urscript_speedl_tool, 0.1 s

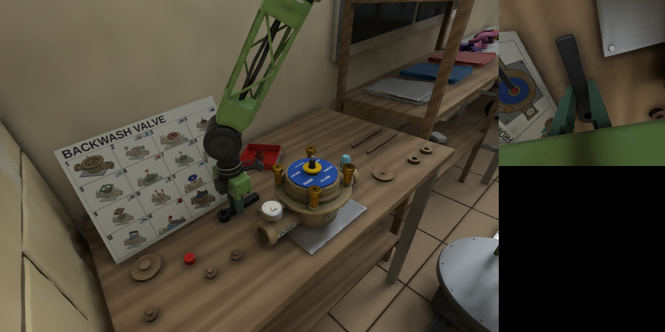R -90 528 539, 0 100 0, 61 0 -79, 21. Base. Camera 529, -6 57 82, 99 11 0

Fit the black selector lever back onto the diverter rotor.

speedl(in_tool([0.001, 0.001, -0.036, 0.00, 0.00, 0.00]), a=5)
rq_move(226)
set_base([0.000, 0.000, 0.00])
